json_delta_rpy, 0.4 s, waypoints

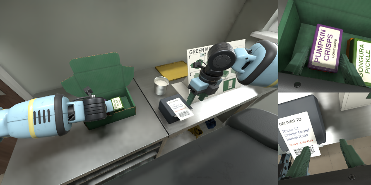R 346 -386 1023, 0 1 -100, 0 -100 -1, 60. L 522 23 943, 62 -1 -79, -2 -100 0, 62. Base. Head -22 45. Camera 146 -31 1392, 65 -27 -71, -38 -93 0

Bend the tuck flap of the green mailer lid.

{"right": {"position": {"x": 5.9, "y": 5.5, "z": 3.9}, "rotation": {"roll": 0.5, "pitch": -0.7, "yaw": 2.0}, "grip": 0.18}, "left": {"position": {"x": -0.1, "y": -0.2, "z": 13.3}, "rotation": {"roll": 0.2, "pitch": -0.1, "yaw": 0.0}, "grip": 0.61}, "base": {"forward": 0.1, "left": -0.1, "turn_left": 0.0}}
